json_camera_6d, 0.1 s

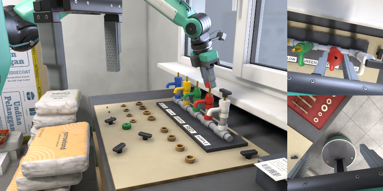R -72 -34 331, 1 96 28, -41 26 -87, 110. L 237 -45 878, 29 89 34, 27 27 -92, 32. Base. Camera 403, -2 -96 -28
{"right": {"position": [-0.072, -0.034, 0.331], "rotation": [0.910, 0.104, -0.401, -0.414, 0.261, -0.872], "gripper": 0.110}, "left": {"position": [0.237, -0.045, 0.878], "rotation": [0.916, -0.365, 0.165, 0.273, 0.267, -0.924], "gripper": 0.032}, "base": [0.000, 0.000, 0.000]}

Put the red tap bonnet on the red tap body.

{"right": {"position": [-0.073, -0.034, 0.331], "rotation": [0.910, 0.104, -0.401, -0.414, 0.261, -0.872], "gripper": 0.110}, "left": {"position": [0.237, -0.032, 0.881], "rotation": [0.916, -0.365, 0.165, 0.273, 0.267, -0.924], "gripper": 0.023}, "base": [0.000, 0.000, 0.000]}
